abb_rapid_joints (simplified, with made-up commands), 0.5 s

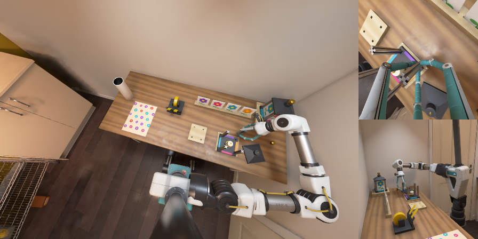R joints 121 89 -106 104 -69 91 -80, 431 -370 931, 0 34 -94, 12 -93 -34, 12, tips 0 -11 198, 11 5 200, -13 6 200. Torso joints 249. Base. Camera 145 -1 1747, 35 7 -93, 19 -98 -1
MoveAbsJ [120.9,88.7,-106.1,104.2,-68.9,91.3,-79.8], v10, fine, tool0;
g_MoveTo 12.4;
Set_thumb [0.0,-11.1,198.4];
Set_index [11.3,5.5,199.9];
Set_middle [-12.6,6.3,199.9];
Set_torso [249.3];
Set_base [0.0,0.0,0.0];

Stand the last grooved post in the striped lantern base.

MoveAbsJ [119.7,96.1,-105.1,109.2,-68.4,90.0,-71.3], v80, fine, tool0;
g_MoveTo 0.4;
Set_thumb [0.0,-6.4,197.3];
Set_index [-2.5,1.2,194.9];
Set_middle [1.5,2.1,195.5];
Set_base [-0.1,-0.1,0.0];
